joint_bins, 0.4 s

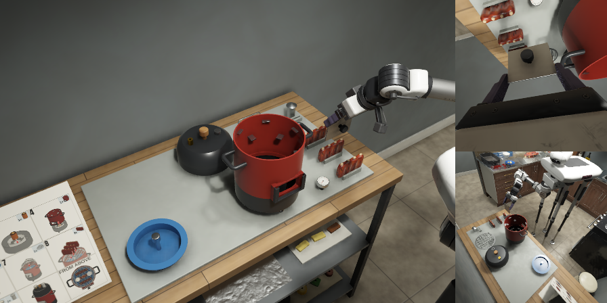R joints 66 101 -68 130 -95 79 -126, 696 43 269, 55 15 -82, -26 97 0, 93. Torso joints 678. Base. Camera -70 582 956, 71 -18 -68, -28 -96 -3

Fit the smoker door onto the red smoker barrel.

110 149 155 152 152 144 178 194 128 128 128 128
